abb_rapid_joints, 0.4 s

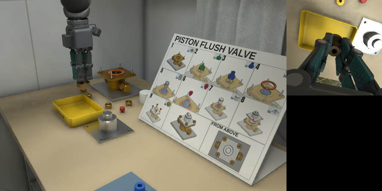R joints 137 -2 35 105 -34 -41 54, 658 88 147, 0 0 -100, 2 -100 0, 18. Torso joints 596. Camera 332 -757 437, 51 77 -38, 83 -55 0
MoveAbsJ [136.5,-2.3,35.0,105.5,-34.3,-40.9,54.3], vmax, fine, tool0;
g_MoveTo 18.1;
Set_torso [596.3];

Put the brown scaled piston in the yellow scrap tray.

MoveAbsJ [134.7,-3.3,33.0,108.5,-36.6,-36.0,56.5], vmax, fine, tool0;
g_MoveTo 9.4;
Set_torso [597.7];
